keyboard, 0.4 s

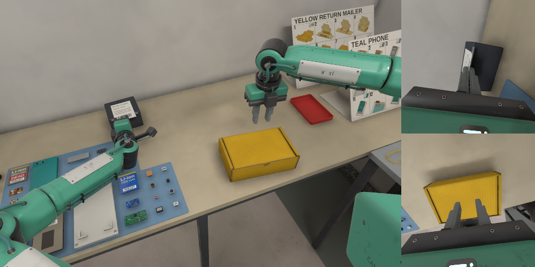R 172 530 599, 0 100 0, 98 0 22, 30. L -296 607 700, -25 15 96, 6 99 -14, 0. Base. Camera 687, -2 70 71, 100 3 0

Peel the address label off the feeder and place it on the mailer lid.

R> f1 L> r10 s1 x1
